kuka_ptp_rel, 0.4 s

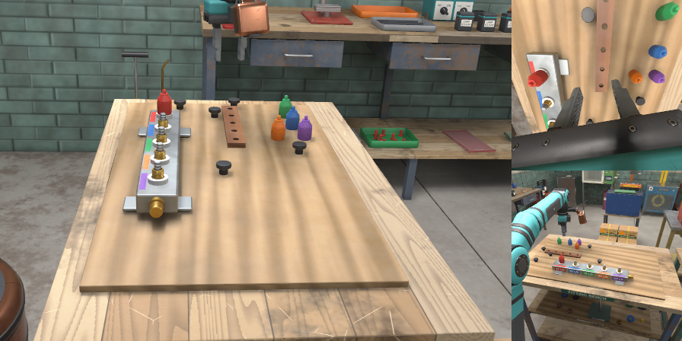R joints -8 15 73 0 93 80, 796 102 197, -1 0 -100, 95 31 -1, 45. Camera 788 -1309 525, 5 92 -40, 100 -4 5

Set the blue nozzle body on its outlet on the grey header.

PTP_REL {A1 -0.76, A2 8.84, A3 -9.59, A4 -0.16, A5 0.65, A6 -28.64}
